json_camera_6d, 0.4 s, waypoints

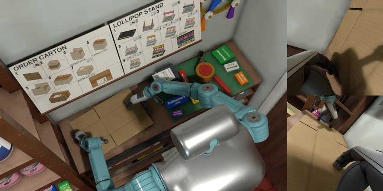R -42 68 1766, -11 51 85, -99 6 -16, 74, tips 14 0 124, 21 89 126, 4 89 125. L -346 267 1702, -26 58 78, 59 73 -34, 71, tips 13 -4 125, 20 -90 125, 4 -89 125. Base. Camera 1648, -5 -43 -90
{"right": {"position": [-0.042, 0.068, 1.766], "rotation": [0.129, 0.857, -0.500, -0.986, 0.057, -0.156], "gripper": 0.074, "thumb": [0.014, 0.000, 0.124], "index": [0.021, 0.089, 0.126], "middle": [0.004, 0.089, 0.125]}, "left": {"position": [-0.346, 0.267, 1.702], "rotation": [0.763, -0.371, 0.528, 0.593, 0.728, -0.345], "gripper": 0.071, "thumb": [0.013, -0.004, 0.125], "index": [0.020, -0.090, 0.125], "middle": [0.004, -0.089, 0.125]}, "base": [0.000, 0.000, 0.000]}

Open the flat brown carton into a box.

{"right": {"position": [0.017, 0.040, 1.751], "rotation": [0.261, 0.842, -0.471, -0.959, 0.172, -0.225], "gripper": 0.059, "thumb": [0.016, 0.009, 0.125], "index": [0.021, 0.089, 0.126], "middle": [0.004, 0.089, 0.125]}, "left": {"position": [-0.285, 0.236, 1.713], "rotation": [0.806, -0.582, 0.108, 0.576, 0.728, -0.372], "gripper": 0.057, "thumb": [0.016, -0.016, 0.125], "index": [0.021, -0.083, 0.126], "middle": [0.004, -0.085, 0.125]}, "base": [0.000, 0.000, 0.000]}
